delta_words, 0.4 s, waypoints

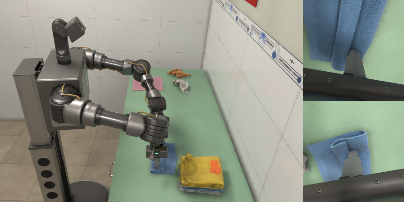R 63 1039 1016, 6 100 0, -100 6 7, 0. L 72 1040 1177, 6 100 0, -100 6 7, 0. Base. Camera 1838, 2 53 85, 100 -3 0

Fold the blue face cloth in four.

R left 36 down 3 near 1 tipleft 1 L left 37 down 2 tipaway 0 B500500500
